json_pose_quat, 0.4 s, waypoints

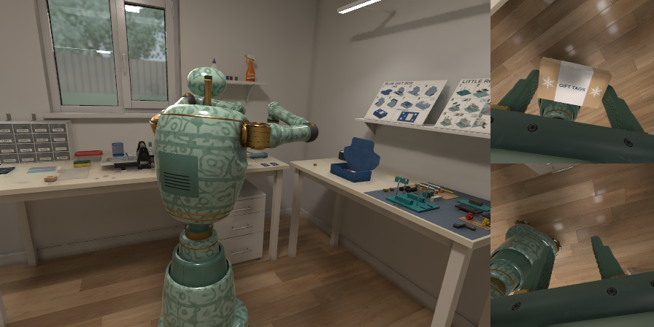R 525 -158 217, 10 9 -99, 71 -70 1, 51. L 455 25 208, 0 0 -100, 1 -100 0, 83. Base. Camera -927 -598 501, 89 37 -26, 39 -92 4
{"right": {"position": [0.525, -0.158, 0.217], "rotation": [0.023, -0.920, -0.387, -0.063], "gripper": 0.051}, "left": {"position": [0.455, 0.025, 0.208], "rotation": [0.000, 1.000, 0.007, 0.000], "gripper": 0.083}, "base": [0.000, 0.000, 0.000]}

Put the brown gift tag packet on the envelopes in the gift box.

{"left": {"position": [0.455, 0.024, 0.208], "gripper": 0.080}, "base": [0.016, -0.001, -0.024]}
